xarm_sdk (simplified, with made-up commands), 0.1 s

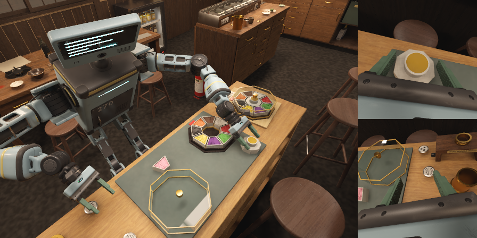R 554 -334 168, 79 22 -58, 27 -96 -1, 68. L 772 346 62, 85 1 -53, 1 -100 1, 91. Base. Camera 990 -374 855, -52 51 -68, 72 69 -4
right.set_servo_cartesian([554.4, -334.5, 167.7, -179.4, -54.8, 15.0])
right.set_gripper_position(529)
left.set_servo_cartesian([771.6, 346.3, 62.2, 179.3, -58.0, 1.2])
left.set_gripper_position(701)
base.move(0.0, 0.0, 0.0)

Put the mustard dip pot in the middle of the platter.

right.set_servo_cartesian([554.4, -334.6, 167.7, -179.2, -54.9, 14.8])
left.set_servo_cartesian([771.6, 346.3, 62.4, 179.3, -58.0, 1.2])
left.set_gripper_position(392)
base.move(0.1, 0.1, 0.0)
